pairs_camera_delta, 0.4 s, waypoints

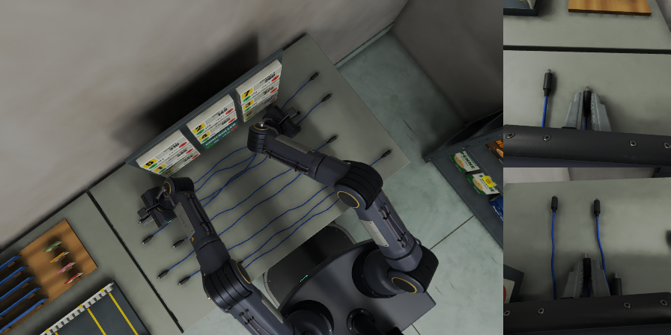R 142 -170 1273, 53 -39 75, 67 73 -10, 11. L -338 162 1239, -60 46 66, -52 -85 11, 11. Base. Camera 1260, -2 -12 -99

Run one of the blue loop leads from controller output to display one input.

R: position x=-13 y=+43 z=-78 rotation rx=-0.4 ry=-3.1 rz=-22.1 grip=-11 | L: position x=+49 y=+0 z=-118 rotation rx=+0.7 ry=+3.4 rz=+22.7 grip=-11 | base forward=+0 left=+0 turn_left=+0.0
